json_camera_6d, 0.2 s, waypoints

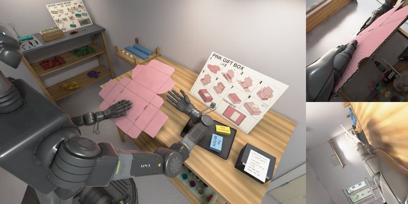R 121 -58 805, -65 -70 -30, -25 -19 95, 28, tips 55 104 74, 27 143 97, 5 150 107, -18 145 97, -40 121 88. L -184 82 997, 73 13 67, -60 60 53, 29, tips 56 -104 74, 26 -141 100, 4 -153 102, -18 -145 97, -40 -123 85. Base. Camera 1530, 0 -70 -72
{"right": {"position": [0.121, -0.058, 0.805], "rotation": [0.722, -0.690, 0.053, -0.247, -0.185, 0.951], "gripper": 0.028, "thumb": [0.055, 0.104, 0.074], "index": [0.027, 0.143, 0.097], "middle": [0.005, 0.150, 0.107], "ring": [-0.018, 0.145, 0.097], "little": [-0.040, 0.121, 0.088]}, "left": {"position": [-0.184, 0.082, 0.997], "rotation": [0.334, 0.790, -0.515, -0.600, 0.599, 0.530], "gripper": 0.029, "thumb": [0.056, -0.104, 0.074], "index": [0.026, -0.141, 0.100], "middle": [0.004, -0.153, 0.102], "ring": [-0.018, -0.145, 0.097], "little": [-0.040, -0.123, 0.085]}, "base": [0.000, 0.000, 0.000]}

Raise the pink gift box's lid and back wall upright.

{"right": {"position": [0.096, -0.079, 0.835], "rotation": [0.696, -0.715, 0.071, -0.264, -0.163, 0.951], "gripper": 0.028, "thumb": [0.056, 0.103, 0.074], "index": [0.027, 0.143, 0.097], "middle": [0.004, 0.153, 0.102], "ring": [-0.017, 0.145, 0.098], "little": [-0.040, 0.123, 0.085]}, "left": {"position": [-0.184, 0.082, 0.998], "rotation": [0.330, 0.790, -0.517, -0.603, 0.598, 0.528], "gripper": 0.028, "thumb": [0.055, -0.104, 0.074], "index": [0.027, -0.143, 0.096], "middle": [0.004, -0.153, 0.102], "ring": [-0.018, -0.145, 0.097], "little": [-0.040, -0.123, 0.085]}, "base": [0.000, 0.000, 0.000]}
